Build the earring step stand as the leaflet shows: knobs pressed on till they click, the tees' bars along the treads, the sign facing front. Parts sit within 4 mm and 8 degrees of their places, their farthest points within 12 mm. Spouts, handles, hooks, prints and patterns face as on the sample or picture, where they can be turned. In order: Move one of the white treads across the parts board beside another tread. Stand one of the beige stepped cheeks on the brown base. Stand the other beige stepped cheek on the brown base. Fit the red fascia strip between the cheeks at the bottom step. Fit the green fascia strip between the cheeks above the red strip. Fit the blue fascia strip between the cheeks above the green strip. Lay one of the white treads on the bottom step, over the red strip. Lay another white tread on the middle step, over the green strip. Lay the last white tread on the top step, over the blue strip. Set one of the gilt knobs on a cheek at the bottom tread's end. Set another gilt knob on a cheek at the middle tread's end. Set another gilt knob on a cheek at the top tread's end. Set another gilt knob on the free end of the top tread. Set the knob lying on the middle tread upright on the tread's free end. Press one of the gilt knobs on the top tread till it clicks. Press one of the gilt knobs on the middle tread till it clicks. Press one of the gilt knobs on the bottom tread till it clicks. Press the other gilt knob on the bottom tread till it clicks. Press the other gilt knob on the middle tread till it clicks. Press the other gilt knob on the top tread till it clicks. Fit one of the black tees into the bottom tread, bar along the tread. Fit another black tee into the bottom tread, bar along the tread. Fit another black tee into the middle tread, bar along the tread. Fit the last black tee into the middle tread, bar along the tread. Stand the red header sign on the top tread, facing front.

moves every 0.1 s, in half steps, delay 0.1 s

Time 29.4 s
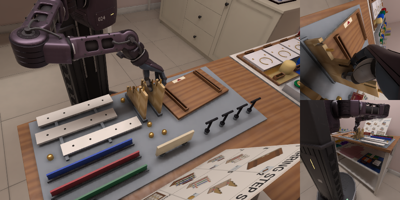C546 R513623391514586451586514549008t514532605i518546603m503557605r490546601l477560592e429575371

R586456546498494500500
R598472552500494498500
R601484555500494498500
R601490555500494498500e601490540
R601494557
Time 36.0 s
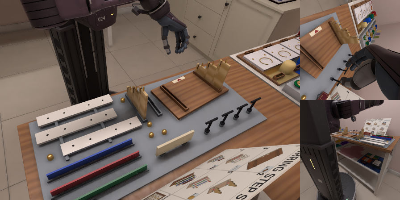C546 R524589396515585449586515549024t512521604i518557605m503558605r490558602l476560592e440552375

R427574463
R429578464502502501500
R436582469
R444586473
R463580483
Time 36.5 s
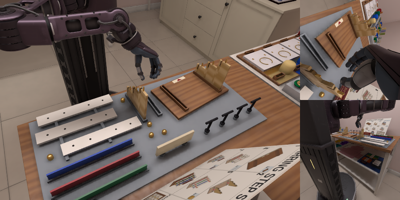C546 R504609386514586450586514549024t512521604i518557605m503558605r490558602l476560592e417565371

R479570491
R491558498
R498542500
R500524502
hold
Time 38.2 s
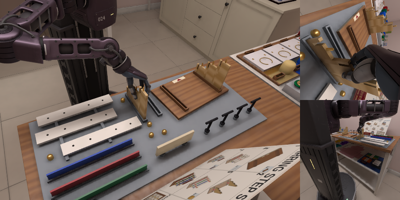C546 R499627383514586450586514549007t514533605i518548604m503558605r490548602l476560592e412574372

Rt505533481i498476487r500494498
hold
hold
R500484502
R505466503
R527452510500498500500
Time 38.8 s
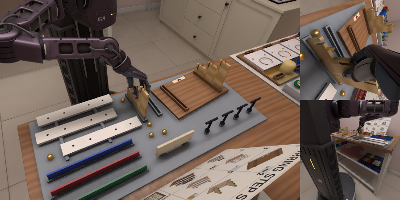C546 R499626383514586450586514549006t514535605i519550604m503558605r489549603l476560592e411573372

R554450519500494500500
R577458526500492500500
R590472529500492498500e593480499
R595482532500492498500
R595488534500492500500
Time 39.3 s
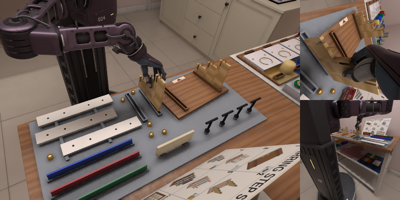C546 R513616387517586451584514553006t514535605i519550604m503558605r489549603l476560592e426568371

R590494531500492500500
R579498527500494498500
R555508521500496498500
R532514513
R512512505500498498500
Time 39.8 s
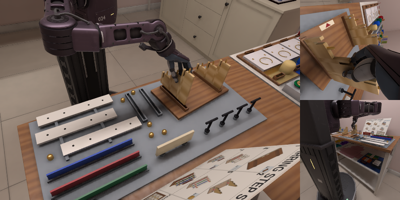C546 R535615394519586453581514558006t514535605i519550604m503558605r489549603l476560592e448568374

hold
hold
hold
R497500503497500497500
R495500503494500493500
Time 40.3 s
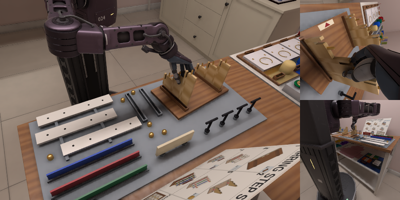C546 R537617395520586453580513558006t514535605i519550604m503558605r489549603l476560592e450569375

R495502503494498493500
R495502505494498493500
R497506503
R499510502
R500512502
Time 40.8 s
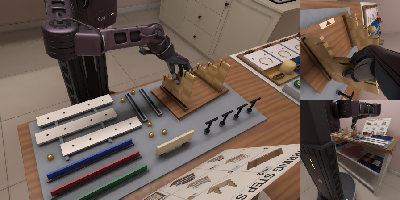C546 R536618395525582449580511559006t514535605i519550604m503558605r489549603l476560592e448570374

R499508504
R498504507
R496502507
R499508504502500501500
R502514500505500505500
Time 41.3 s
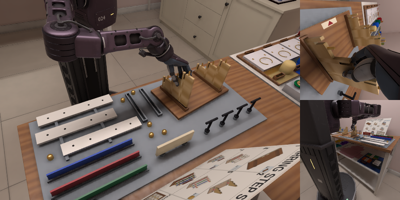C546 R536620395525582449580511558006t514535605i519550604m503558605r489549603l476560592e448572374

R501520498505500505500
R500524500e504502501
R495520505496500499500
R493512512491500496500
R494508510493500496500
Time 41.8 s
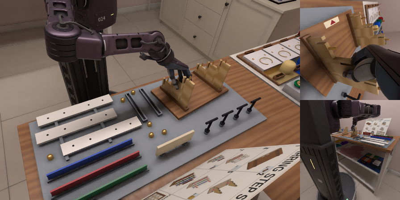C546 R536623395524584451580511558006t513535605i519550604m503558605r489549603l476560592e448572374

hold
hold
R500500502506500507500t504526487i498481491r501498499
R504492499513500509500t501509497i499493498r500499500
R505476503t500499500i500501500m500501500r500501500l500501500
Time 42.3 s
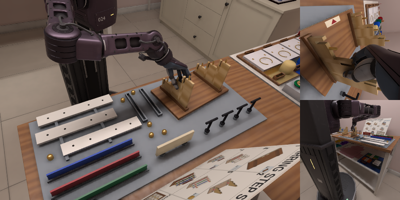C546 R536623395525583449581511558006t513535605i518550604m503558605r489549603l476560592e448572374

R506454509503498503500t500497500i501503500m500504500r500503500l500504500
R508426516t499496500i501505500m500506500r500505499l500506500
R509406518500500500500t499489499i500507500m500502500r500507499l500502500
R501396506t499490499i499503500m500497500r500505499l501497500
R489400488500502500500t500494499i499500500m500493500r501502500l501493500e480444501
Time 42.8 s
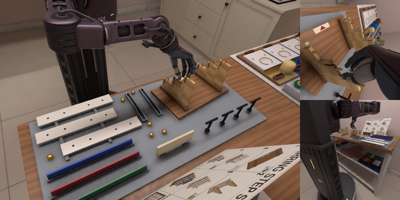C546 R538610397522585453580512559017t513529605i519556605m503562605r489555603l476565592e450564375

R477428473504514499500t500498500i499498501e468462496
R470458464509526496500e465486492
R467482459511532495500e460500489
R463490452511536495500e454502489
R458496449511536495500e450504490
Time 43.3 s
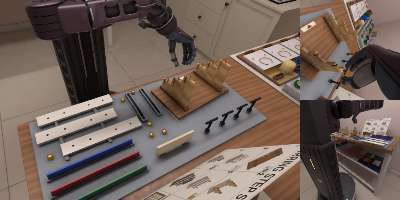C546 R532593390517588455588507546020t513523604i518555606m503556605r490557603l477558592e442557374

R455498445511536495500
R455498443511536495500
R454498441511536495500
R454500441511536495500
R455500443511536495500
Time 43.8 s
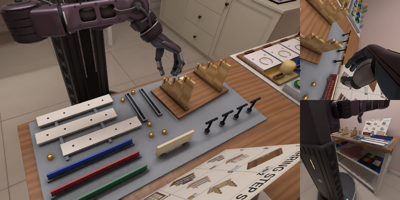C546 R520593374507592461599499515020t513523604i518555606m503555605r490557603l477558592e429559372

R455498443511536495500
R454498441511536495500
R454498441511536495500
R455500443511534495500e462500504
R455498443511536495500
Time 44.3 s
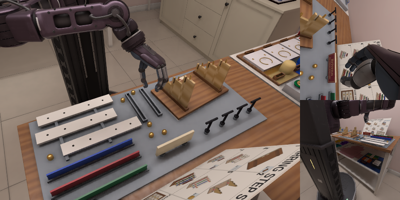C546 R507593359500595470598494482020t513523604i518555606m503555605r490557603l477558592e418562372

R455498443511536495500
R454498441509536496500
R454498441509536496500
R452498442511536495500
R452498442511536495500
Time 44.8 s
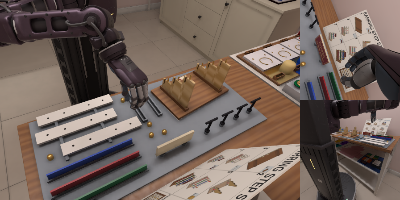C546 R495593343497598481587493451020t513523604i518555606m503555605r490557603l477558592e410563372

R455500443511534495500
R455500443511534495500
R458502447511536495500
R458508449509536496500
R463520454509534496500
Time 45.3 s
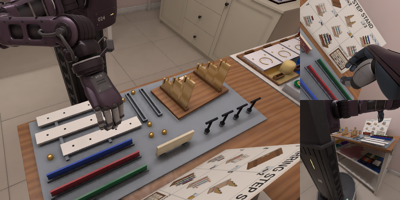C546 R482593328497600493566497425020t513523604i518555606m503555605r490557603l477558592e407564373

R467534461509530496500
R476564471505518497500e488514503
R482592480e490520501
R489606490e492528500
R498608499e498528500
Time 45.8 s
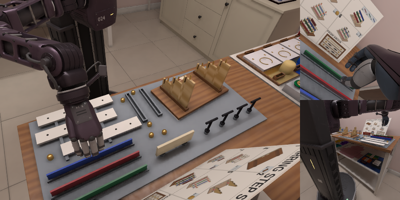C546 R475607318500600500549500413020t513523604i518555606m503555605r490557603l477558592e405567373

R501596504
R501580504
R501568504
R500562502
R500552502
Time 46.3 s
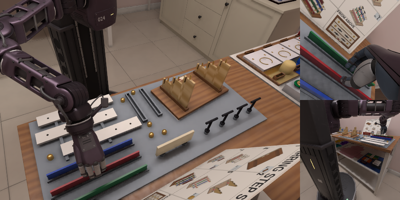C546 R474631317500600500549500413020t513523604i518555606m503555605r490557603l477558592e406574373

R500538502
R500522502
hold
hold
hold
